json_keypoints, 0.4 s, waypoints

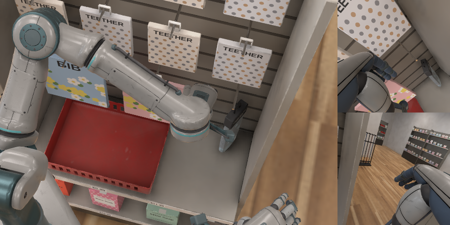R 451 -170 570, 37 33 -87, 93 -13 35, 93, tips 15 -10 122, 21 103 119, 4 105 123, -13 105 119, -28 102 98. L 506 111 476, 2 6 -100, -77 -64 -5, 54, tips 15 -14 122, 21 -81 123, 4 -85 123, -12 -86 120, -27 -87 105. Camera 88 -342 1664, 26 37 -89, 85 -53 3
{"right": {"points": [406.3, -209.7, 673.9, 398.4, -163.1, 550.0, 503.4, -177.7, 589.3], "thumb": [14.9, -9.7, 122.0], "index": [21.3, 103.4, 119.1], "middle": [4.0, 105.1, 122.9], "ring": [-12.5, 105.4, 119.5], "little": [-28.3, 101.5, 98.4]}, "left": {"points": [503.8, 104.8, 595.5, 477.3, 87.7, 473.9, 534.3, 135.2, 477.5], "thumb": [15.5, -14.0, 121.9], "index": [20.9, -81.3, 123.2], "middle": [4.1, -85.4, 123.0], "ring": [-12.5, -86.1, 119.6], "little": [-27.5, -86.7, 105.0]}}

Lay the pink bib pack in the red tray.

{"right": {"points": [404.7, -212.9, 673.8, 397.3, -166.8, 549.6, 502.1, -183.5, 588.7]}, "left": {"points": [516.4, 66.1, 536.9, 475.0, 100.8, 422.5, 540.2, 143.8, 439.9], "thumb": [15.1, -9.9, 121.3], "index": [21.0, -84.9, 123.0], "middle": [4.1, -84.9, 123.1], "ring": [-12.5, -86.4, 119.9], "little": [-27.5, -86.6, 105.4]}}
